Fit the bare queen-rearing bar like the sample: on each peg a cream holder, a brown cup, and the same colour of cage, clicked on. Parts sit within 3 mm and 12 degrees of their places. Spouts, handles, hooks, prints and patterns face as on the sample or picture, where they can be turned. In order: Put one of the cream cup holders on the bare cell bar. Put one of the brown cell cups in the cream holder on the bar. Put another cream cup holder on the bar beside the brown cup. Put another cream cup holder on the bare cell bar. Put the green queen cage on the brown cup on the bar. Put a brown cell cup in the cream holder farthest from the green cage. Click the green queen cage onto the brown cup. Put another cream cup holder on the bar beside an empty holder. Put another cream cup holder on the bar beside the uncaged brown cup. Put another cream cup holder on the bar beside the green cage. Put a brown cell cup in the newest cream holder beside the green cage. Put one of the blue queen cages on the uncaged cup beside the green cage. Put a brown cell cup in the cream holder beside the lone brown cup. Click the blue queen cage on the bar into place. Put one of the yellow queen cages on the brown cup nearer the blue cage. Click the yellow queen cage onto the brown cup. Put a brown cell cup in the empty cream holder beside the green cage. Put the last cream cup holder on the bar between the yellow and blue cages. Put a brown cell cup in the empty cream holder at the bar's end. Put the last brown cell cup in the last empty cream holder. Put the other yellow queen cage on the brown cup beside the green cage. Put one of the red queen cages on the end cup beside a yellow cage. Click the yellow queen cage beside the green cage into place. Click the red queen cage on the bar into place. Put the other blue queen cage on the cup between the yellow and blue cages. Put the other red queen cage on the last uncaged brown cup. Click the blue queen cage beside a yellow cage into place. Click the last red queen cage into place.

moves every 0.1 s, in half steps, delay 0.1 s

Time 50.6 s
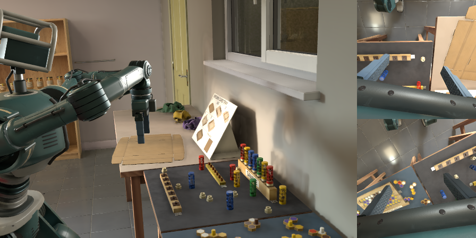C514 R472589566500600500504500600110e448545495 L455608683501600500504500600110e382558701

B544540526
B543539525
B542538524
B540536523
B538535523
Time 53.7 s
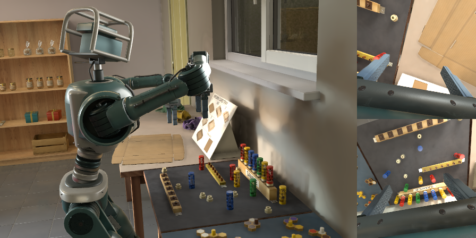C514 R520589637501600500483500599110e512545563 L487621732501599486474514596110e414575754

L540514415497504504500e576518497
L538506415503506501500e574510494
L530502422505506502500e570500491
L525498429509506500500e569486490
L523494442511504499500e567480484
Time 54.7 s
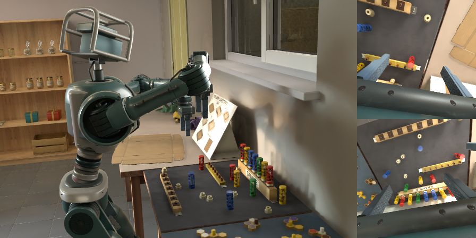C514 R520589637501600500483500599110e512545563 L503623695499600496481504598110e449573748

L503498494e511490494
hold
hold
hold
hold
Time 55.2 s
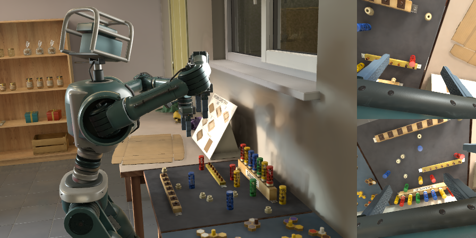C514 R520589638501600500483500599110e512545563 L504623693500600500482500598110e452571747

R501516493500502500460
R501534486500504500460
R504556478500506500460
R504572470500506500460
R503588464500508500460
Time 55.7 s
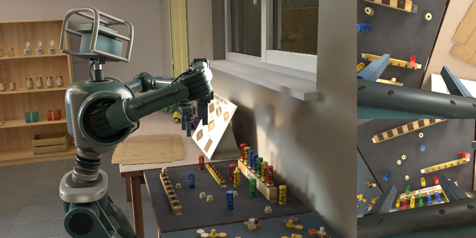C514 R521598634501600500486500599085e513548560 L504623694500600500482500598110e452571747

R502592462500510500460
R502594462501510502464
R503594464501510502500e503540469
R504596461500510500500
R504592461500508500500
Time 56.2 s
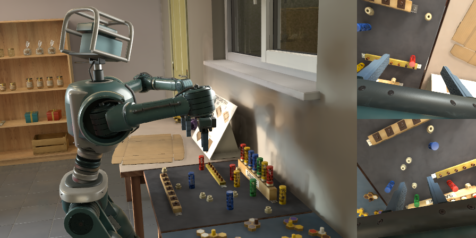C514 R522623624500600500495500600040e515560550 L504623693500600500482500598110e452571747

R504594461500508500500
R505594463500510500500
R505592463500510500500
R503588464500508500500
R503578469500508500500
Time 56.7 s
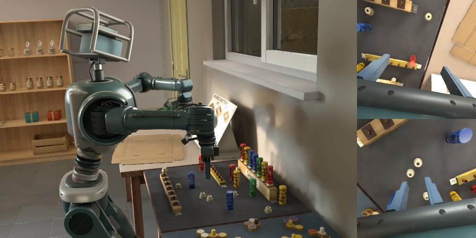C514 R524648614500600500504500600035e514572542 L504623694500600500482500598110e452571747

R503562476500506500500
R501544486500504500500
R501528493e499508498
R501514497e500502500
Re501496502
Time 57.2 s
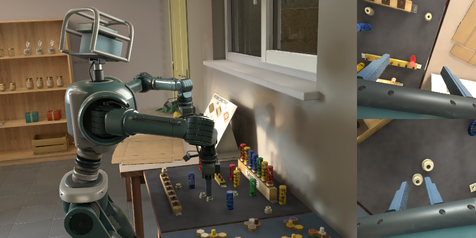C514 R524661609500600500508500600035e513580539 L504623694500600500482500598110e452571747

hold
hold
R500500500
R500504500
R501508502
R501510502
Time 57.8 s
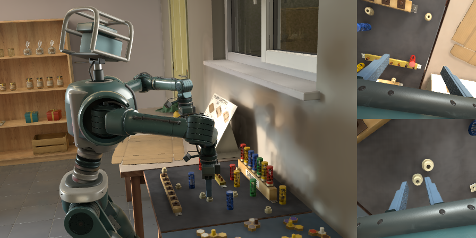C514 R524662609500600500508500600035e513579540 L504623693500600500482500598110e452571747

R503508501
R503508501
R501510502
R501510502
R500510500
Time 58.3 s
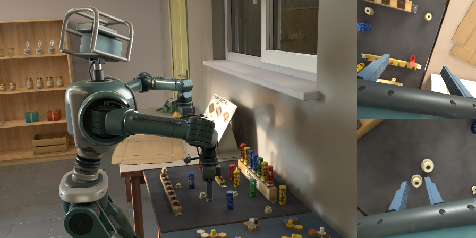C514 R525664610500600500507500600035e514581541 L504623693500600500482500598110e452571747

R500510500
R500510500
R500510500
R500508500
R500508500
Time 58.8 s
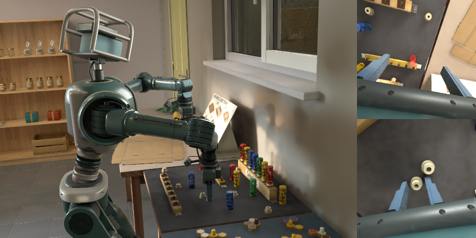C514 R525667610500600500507500600035e514582541 L504623694500600500482500598110e452571747

R500508500
R500510500
R500510500
R500500500
hold
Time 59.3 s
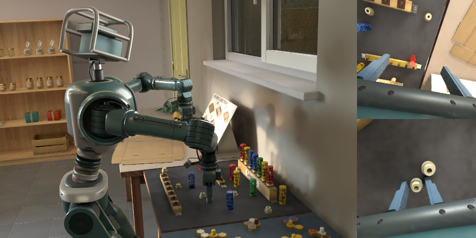C514 R525668610500600500508500600035e514583542 L504622693500600500482500598110e452571747

hold
hold
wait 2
R499500498500500500485 L500500500500500500460
L500500500500500500460
L500500500500500500460
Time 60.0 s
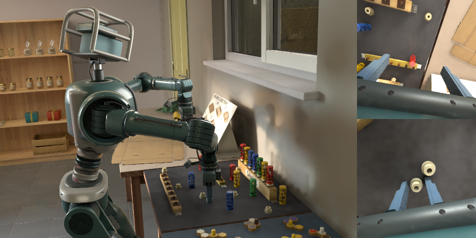C514 R525668610500600500508500600035e514583542 L504623694500600500482500598109e452571747

L500500500500500500460
L500500500500500500460
L500500500500500500460
R500500500500500500496 L500500500500500500460
L500500500500500500463
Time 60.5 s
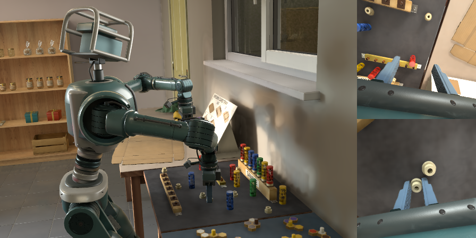C514 R525668610500600500508500600023e514583541 L504622694500600500482500598064e452571747

hold
hold
hold
hold
R500494500 L504504498
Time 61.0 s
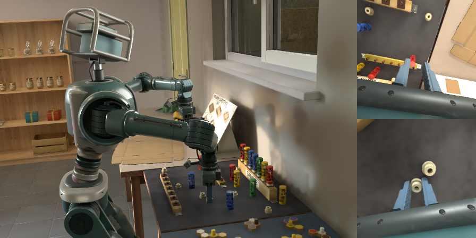C514 R525668610500600500508500600023e514583541 L504622694500600500482500598027e452571747

R500476500 L512514493
R496460502500498500500 L525526484
R482450505500488500500 L540540474
R465446507500478500500 L553552467
R452446512500470500500 L562560464
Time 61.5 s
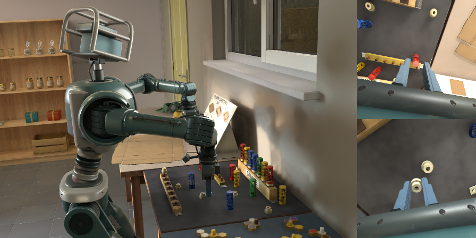C514 R524662610500600500506500600023e514579540 L508626691500600500482500598027e457573744

R448454513500468500500 L566562462
R451466511501472502500 L565562460
R456476510501474502500 L563562461
R452488512500472500500 L563562461e553524446
R448496513500468500500 L554558469
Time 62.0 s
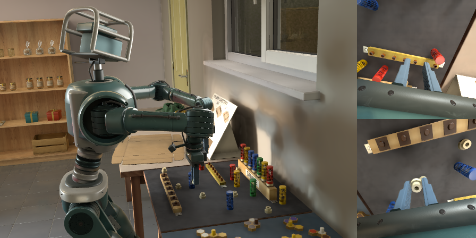C514 R510650613500600500478500597023e514574540 L526644680499600500482500598027e474580732

R443502513500466500500 L536554478
R441504514500464500500 L519548490
R440508515501464502500 L507536496
R444514514501466502500e507502535 L502522499
R453526510500472500500e506512536 L500510500
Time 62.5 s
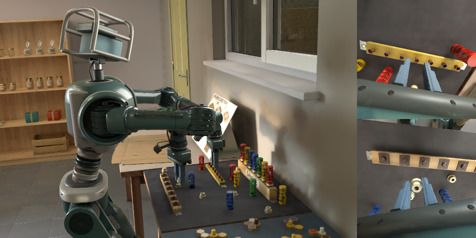C514 R495651617500600500448500585023e516574547 L535658675499600500481500598027e480586724

R465534507500480500500
R481534503500490500500
R494524501500496500500
R500512500
hold
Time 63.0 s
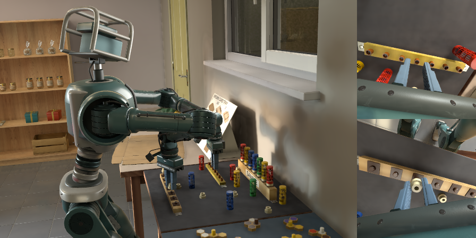C514 R488658618500600500435500576023e517579553 L535659675500600500482500598027e480587724

R500500500
hold
R500502500
R501504502
R502506504
R501508502
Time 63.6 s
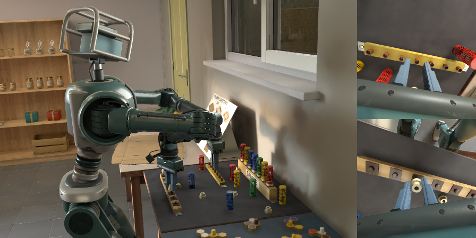C514 R488659619500600500435500576023e517579553 L535659675500600500482500598027e480587724

R501508502
R500508500
R498508501
R498508501
R500508500
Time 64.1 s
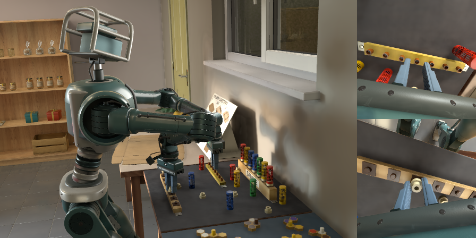C514 R488661619500600500435500576023e516581554 L535659675500600500481500598027e480587724

R500510500
R500512500
R500512500
R500512500
R500512500
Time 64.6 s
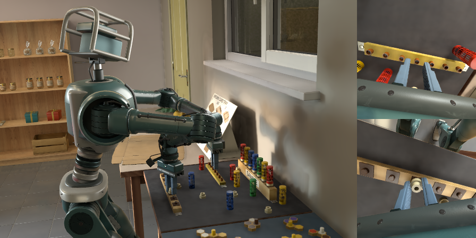C514 R488663619500600500435500576023e516582554 L535659675500600500481500598027e480587724

R500512500
R500514500
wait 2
L503502501
L503506501
L501510502
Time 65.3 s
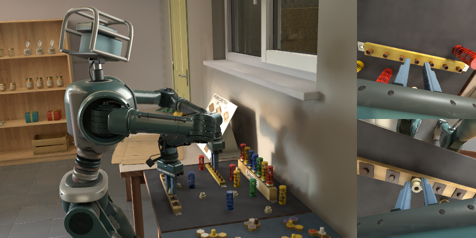C514 R488663619501600500435501576023e516582555 L535659675500600500481500598027e480587724

L500512500
L501512502
L500512500
L500510500
L502510499502500499500
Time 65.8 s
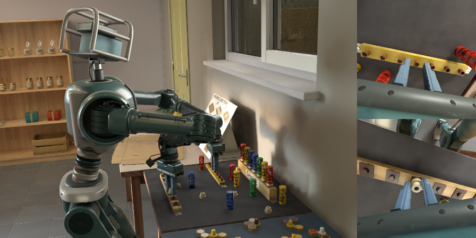C514 R488663619501600500435501576023e516582555 L535662675500600500481500598027e480588723

L503512501
L501512502
L500510500
L500508500
L502510499
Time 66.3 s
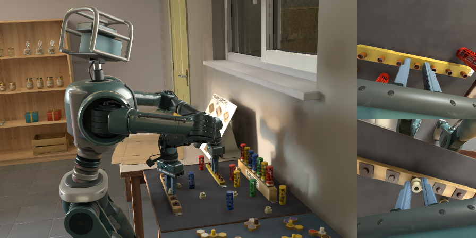C514 R488663619501600500435501576023e516582555 L535665675500600500481500598027e480590723

L501510502
R500500500500500500500 L501502502
hold
hold
hold
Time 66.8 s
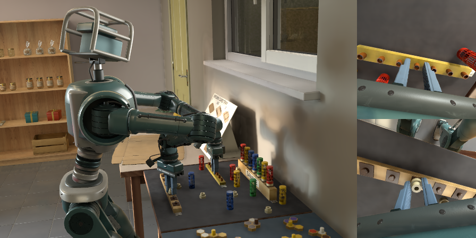C514 R488663619501600499435501576023e516582555 L535665675500600500482500598027e480590723

hold
hold
L502498499
L502496499
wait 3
R501500502500500500513 L500500500500502500482
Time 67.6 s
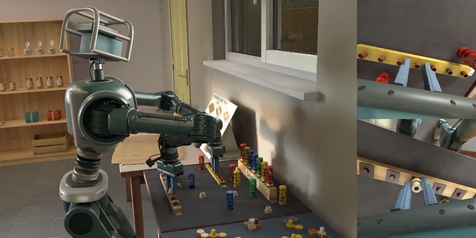C514 R488663619501600500435501576023e516582555 L535665675500600500481500598027e480590723

hold
hold
hold
L500500500500500500497
hold
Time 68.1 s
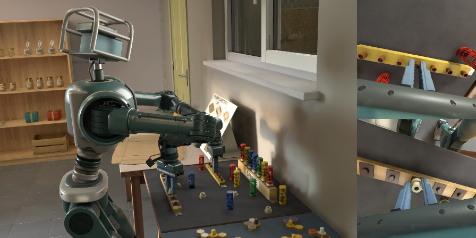C514 R488663619501600499435501576023e516582555 L535664675500600500482500598010e480590723

hold
hold
R499488498 L500492500
R502466499499500498500 L500474500
R510450497499502498500 L496456497500498500500
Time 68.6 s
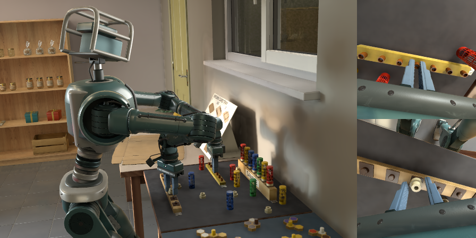C514 R488662619501600500435501576036e516581555 L535664675500600501482499598010e480590723

R523444492499504498500 L491442491500496500500
R542452482500506500500 L479442473500492500500
R566462471500510500500 L459452449500486500500
R585476463500514500500 L443468433498482501500e508486493
R593486458500516500500 L437480425498482501500
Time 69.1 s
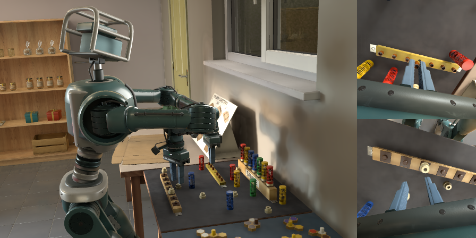C514 R494650616502600499438502578036e515572546 L531652671501600500478500598010e480584724

R593492458500516500500 L434490424501480502500
R594494460500516500500 L432492421501478502500
R596496459500518500500 L430494417498478501500
R595496457500516500500 L431496419498478501500
R597496456499516498500 L430496417500478500500e529508448
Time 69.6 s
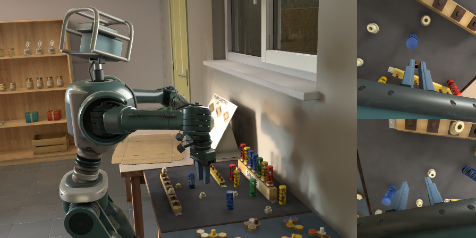C514 R522646604501600500452501588036e511570533 L512647648500600500459500591010e485585718

R593498458499516498500 L433494418500478500500e530506438
R595498457500516500500 L433494418500478500500e528510435
R597498456500516500500 L432496421498478501500e524516428
R594504460499516498500 L440508432498482501500e518520436
R591512462499516498500 L456528449498486501500e510524447
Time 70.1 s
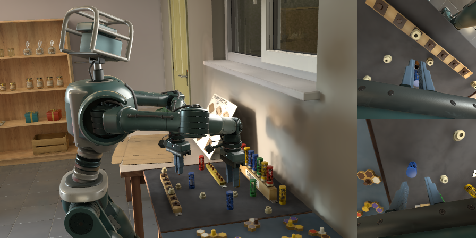C514 R548645593500600500466500594036e510571530 L494646626500600500441500581010e493588701

R587522464499516498500 L474538469500490500500
R585534463500514500500 L488534486
R574542469500512500500 L496522497
R559544475499510498500 L500510500
R539540483499506498500
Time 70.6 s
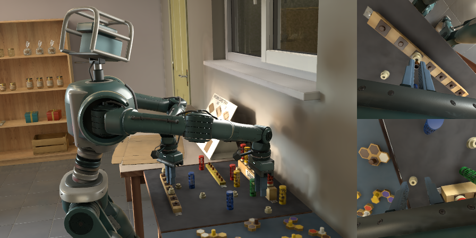C514 R570652583500600500479500598036e513577538 L487653618500600500435500576010e494593693

R519532492 L500500500
R506520499
R501510502
hold
hold
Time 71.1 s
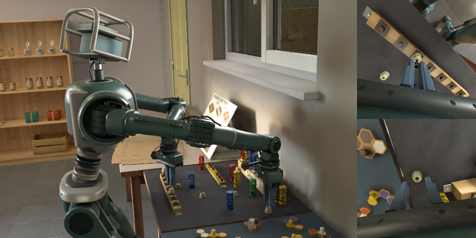C514 R576659581500600500481500598036e514582543 L487653618500600500435500576010e494593693

hold
R500502500 L500502500
R500506500500502500500 L501504502
R498510501 L501508502
R496512502 L503508501
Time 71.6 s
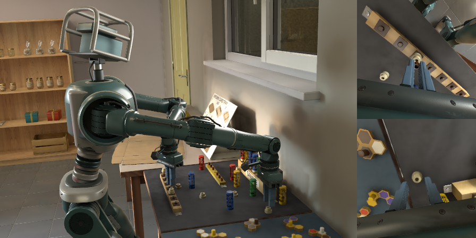C514 R576660581500600499482501598036e514583543 L487654619500600500435500576010e493593693

R498512501 L500508500
R498512501 L500508500
R500510500502500499500 L500508500
R500510500 L500508500
R500510500 L500510500
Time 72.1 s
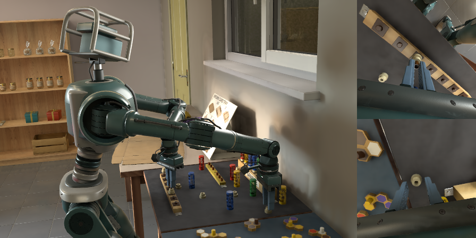C514 R575663581501600500482500598036e514584543 L487656619500600500435500576010e493595693

R500512500 L500510500
R500510500 L500510500
L499508498
L499508498
L500510500
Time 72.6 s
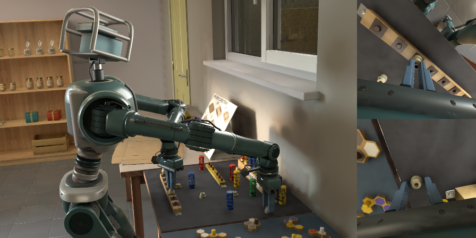C514 R575665581501600500482500598036e514585544 L487658619500600500435500576010e493596693

L500510500
hold
hold
L500500500
hold
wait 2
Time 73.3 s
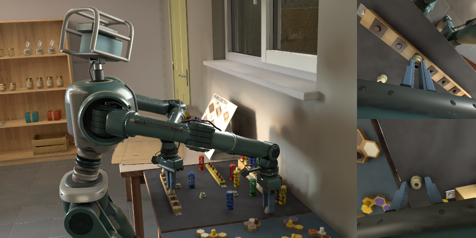C514 R575665581501600500482500598036e514586544 L487658619500600500435500576010e493596693

R500500500500500500478 L502500499500500500525
R500500500
L500500500
hold
hold
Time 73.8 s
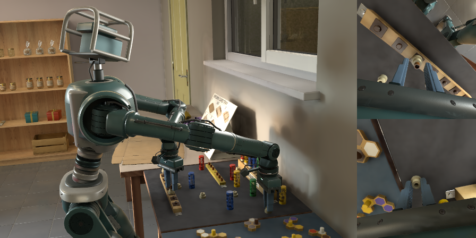C514 R575665581501600500482500598018e514585544 L488658619500600500435500576035e493596693

hold
R498494501500500500495 L500494500
R494478501 L500478500
R484458504500498500500 L499462510500502500500
R461440512501492502500 L497456531500506500500
R444432519501490502500 L492462557500512500500
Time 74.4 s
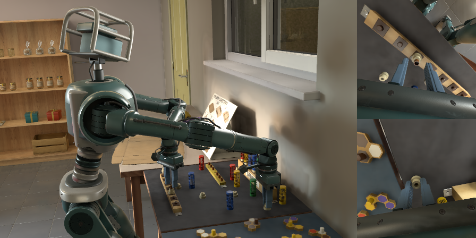C514 R574660581501600500482500598017e514582541 L487654619500600500436500577035e493594694

R438434520500490500500 L488480582500516500500
R435446519498488501500 L485496599500520500500
R428462523499486503500 L484502604501522502500e452480604
R419476526501486502500 L485502606501520502500e440478603
R406490528501484502500 L486502603500520500500e428478603
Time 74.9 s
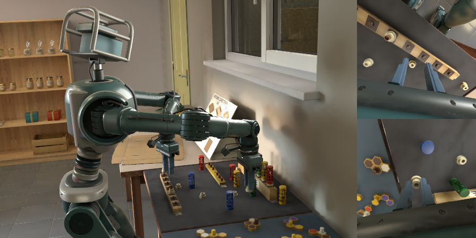C514 R557645587501600500471500596017e510573530 L484649641500600500448500586035e485588716

R396498531501482502500 L484502604500522500500e416476598
R395502532501480502500 L485502606501522502500
R395504532501482502500 L486504601501520502500
R395506532501482502500e501494502 L487504594500518500500
R396506531499482503500 L489510584500516500500
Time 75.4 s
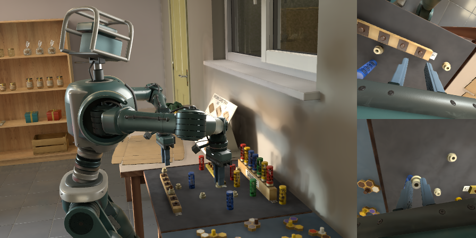C514 R530645595501600500456500590017e507571525 L480650670500600500466500594035e462582741

R395506532499480503500 L490526578500516500500
R395508532501480502500 L491540571500514500500
R396510531501482502500 L490544560503512501500
R408518527500484500500 L493542545503510501500
R428532523500486500500 L497534524500506500500
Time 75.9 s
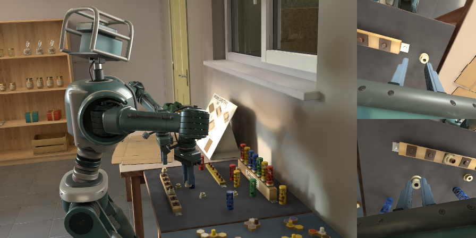C514 R502647603500600500441500581017e510572531 L477657690500600500479500598035e439581751

R451538515501492502500 L500524509
R474534507501496502500 L501512502
R492524502
R500512500
hold
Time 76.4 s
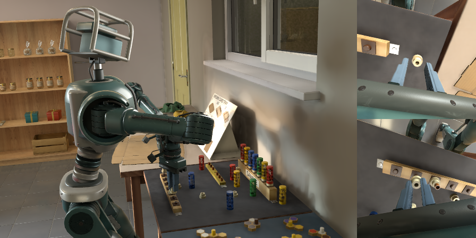C514 R490655607500600500435500576017e513578538 L477663693500600500482500598035e437582752

hold
R500502500 L500500500
R499504498 L498506501
R499506498 L499510503
R501506497 L501510502
R502508499 L500510500
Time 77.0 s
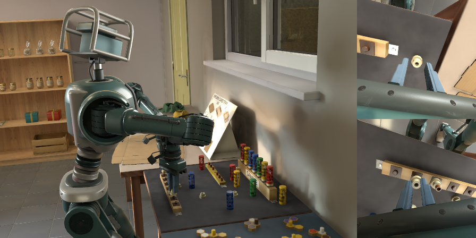C514 R490656607500600500435500576017e513579538 L477664694500600500482500598035e437582751

R500508500 L500510500
R500508500 L500510500
R500508500
R500508500
R500510500
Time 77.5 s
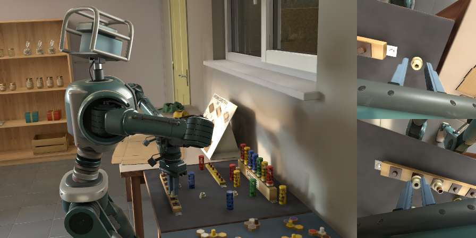C514 R490659606500600500435500576017e513580538 L477666694500600500482500598035e438583751

R500512500e502500504
R500514500
R500512500
R500514500
R500514500
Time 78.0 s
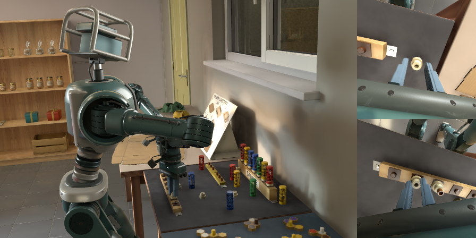C514 R490660607500600500435500576017e513581539 L477666694500600500482500598035e438583751

hold
hold
R500500500
hold
hold
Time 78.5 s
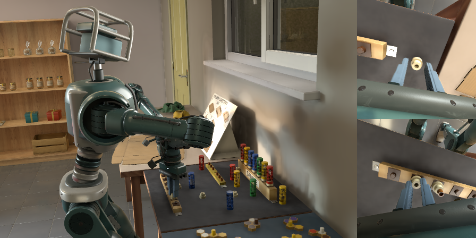C514 R490661607500600500435500576017e513581539 L477666694500600500482500598035e438583751

hold
R500500500500500500524 L500500500502500499478
hold
hold
hold
hold
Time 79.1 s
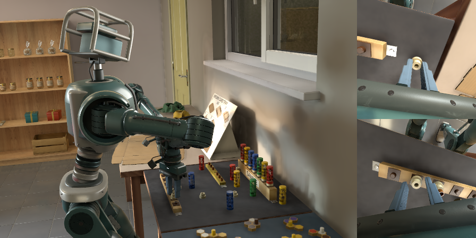C514 R490661607500600500435500576041e513581539 L477666694500600501481499598018e438583751

hold
R502494499 L501494497498500501495
R503480501 L500480496498498501500
R513466502500502500500 L501466486500492500500
R534458504500506500500 L502458470502480499500
R558460507500512500500 L504454452502472499500
